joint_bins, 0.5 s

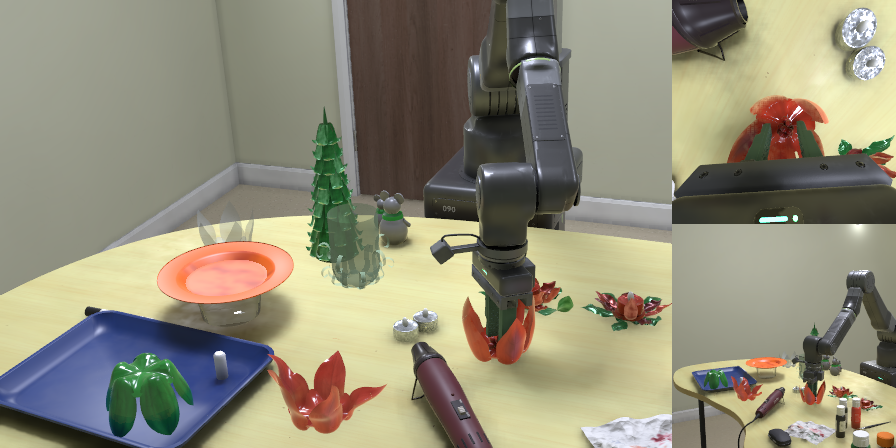R joints -23 58 68 -2 53 -104, 643 170 29, 2 -2 -100, -78 -63 0, 36. Torso joints 412. Camera 1771 504 732, -81 -42 -40, -43 90 -8

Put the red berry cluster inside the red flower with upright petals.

128 116 126 128 142 127 83 128
